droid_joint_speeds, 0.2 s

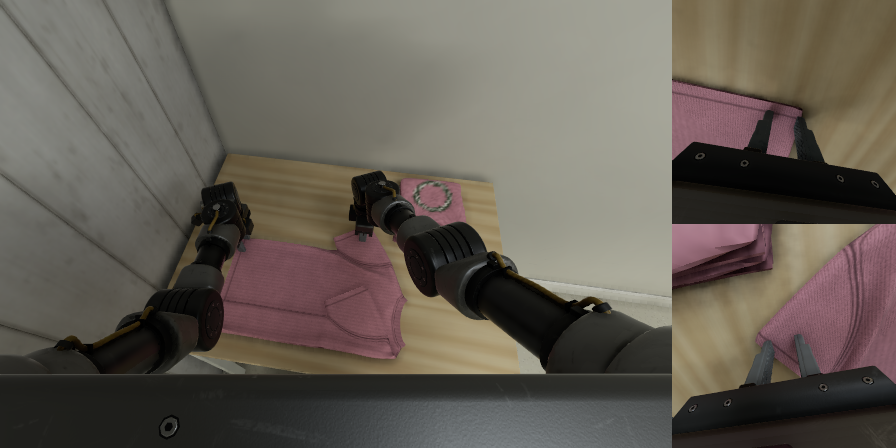R joints 42 -13 -14 24 0 -67 117, 595 -81 18, 0 0 -100, -99 14 0, 30. L joints 26 -2 1 56 18 -81 64, 561 266 20, 0 0 -100, 99 -15 0, 30. Torso joints 945. Base. Head 0 58. Camera 119 0 826, 53 0 -85, 0 -100 0

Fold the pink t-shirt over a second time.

[0.17, -0.04, 0.04, -0.44, 0.00, 0.26, 0.00, 0.73, 0.02, -0.01, 0.03, -0.11, -0.02, 0.09, 0.00, 0.72, 0.000, 0.000, 0.000, 0.00, 0.00, 0.00]
